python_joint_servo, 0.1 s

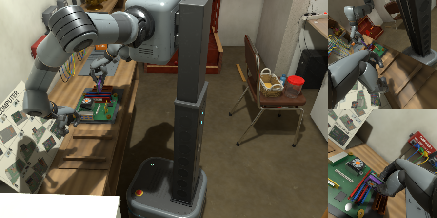R joints 2 35 -60 129 -13 -72 52, 386 -26 138, 6 1 -100, 94 32 6, 12, tips 17 32 123, 25 61 125, 6 61 124, -14 43 56. L joints 9 114 -49 122 147 -44 -110, 287 381 156, 0 0 -100, 1 100 0, 16, tips 17 -24 108, 26 -69 109, 6 -44 75, -13 -40 66. Torso joints 764. Base. Camera -325 1048 872, 25 -76 -60, -95 -31 0
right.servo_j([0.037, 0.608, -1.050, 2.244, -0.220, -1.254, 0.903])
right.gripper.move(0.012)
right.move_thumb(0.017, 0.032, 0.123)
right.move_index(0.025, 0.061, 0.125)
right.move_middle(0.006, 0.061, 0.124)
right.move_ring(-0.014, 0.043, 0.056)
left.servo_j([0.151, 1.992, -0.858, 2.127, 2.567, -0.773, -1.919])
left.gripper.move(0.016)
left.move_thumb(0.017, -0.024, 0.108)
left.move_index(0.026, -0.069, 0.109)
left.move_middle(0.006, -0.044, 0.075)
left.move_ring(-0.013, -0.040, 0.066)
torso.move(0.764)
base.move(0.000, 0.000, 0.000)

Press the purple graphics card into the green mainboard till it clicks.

right.servo_j([0.071, 0.464, -1.154, 2.170, -0.312, -1.333, 0.940])
right.gripper.move(0.000)
right.move_thumb(0.025, 0.075, 0.099)
right.move_index(0.023, 0.035, 0.113)
right.move_middle(0.006, 0.041, 0.113)
right.move_ring(-0.013, 0.043, 0.056)
left.servo_j([0.150, 1.991, -0.858, 2.126, 2.567, -0.773, -1.920])
left.move_middle(0.006, -0.044, 0.074)
